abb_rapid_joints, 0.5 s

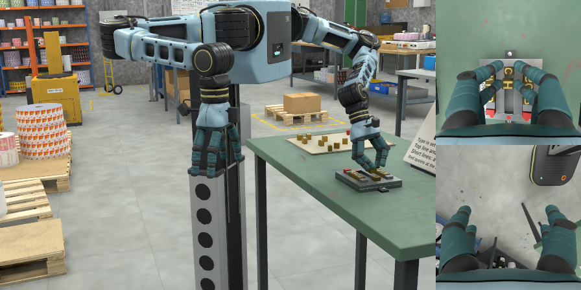R joints 90 147 -102 138 -99 82 82, 151 -482 1070, 0 0 -100, 0 100 0, 112, tips 19 -66 131, 19 66 131, -19 66 131, -19 -66 131. L joints 69 41 -113 121 29 -57 142, 384 68 931, 37 -23 -90, -73 -67 -13, 15, tips 19 16 131, 19 -15 131, -19 -17 131, -19 16 131. Torso joints 856. Base. Camera 627 -1361 1369, -46 85 -25, 88 46 -4
T_ROB_R: MoveAbsJ [90.4,146.6,-102.1,137.7,-99.1,82.4,81.8], vmax, fine, tool0;
T_ROB_R: g_MoveTo 111.7;
T_ROB_R: Set_thumb [18.6,-65.9,131.1];
T_ROB_R: Set_index [18.6,65.8,131.2];
T_ROB_R: Set_middle [-18.6,65.7,131.2];
T_ROB_R: Set_ring [-18.6,-65.8,131.2];
T_ROB_L: MoveAbsJ [68.9,41.5,-112.7,120.8,29.3,-56.9,142.2], vmax, fine, tool0;
T_ROB_L: g_MoveTo 14.7;
T_ROB_L: Set_thumb [18.5,15.6,130.8];
T_ROB_L: Set_index [18.6,-15.3,130.8];
T_ROB_L: Set_middle [-18.6,-16.7,131.2];
T_ROB_L: Set_ring [-18.6,15.7,131.0];
Set_torso [855.7];
Set_base [0.0,0.0,0.0];

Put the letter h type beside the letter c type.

T_ROB_R: Set_thumb [18.6,-65.8,131.2];
T_ROB_R: Set_index [18.6,65.7,131.2];
T_ROB_R: Set_ring [-18.6,-65.7,131.2];
T_ROB_L: MoveAbsJ [67.3,40.5,-112.7,117.9,28.9,-55.5,142.2], vmax, fine, tool0;
T_ROB_L: g_MoveTo 14.6;
T_ROB_L: Set_thumb [18.5,15.8,130.9];
T_ROB_L: Set_index [18.6,-15.6,130.9];
T_ROB_L: Set_middle [-18.6,-3.7,126.2];
T_ROB_L: Set_ring [-18.6,4.5,126.5];
Set_base [-0.1,-0.1,0.0];
